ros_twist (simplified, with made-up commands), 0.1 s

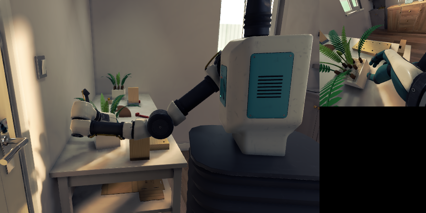R 546 -335 908, 32 -65 -69, -90 -43 -1, 25, tips 15 27 124, 24 67 125, 6 67 125, -10 40 66, -22 39 60. Base. Camera 202 618 1269, 9 -96 -26, -100 -10 1

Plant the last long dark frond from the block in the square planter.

twist: {linear: {x: 0.006, y: 0.014, z: -0.016}, angular: {x: 0.14, y: -0.08, z: 0.13}}
gripper: {position: 0.031}
thumb: {thumb_x: 0.000, thumb_y: -0.058, thumb_z: 0.000}
index: {index_x: 0.000, index_y: 0.055, index_z: 0.000}
middle: {middle_x: 0.000, middle_y: 0.060, middle_z: 0.000}
ring: {ring_x: 0.000, ring_y: 0.000, ring_z: 0.000}
little: {little_x: 0.000, little_y: 0.000, little_z: 0.000}
cmd_vel: {linear: {x: 0.000, y: 0.000}, angular: {z: 0.00}}
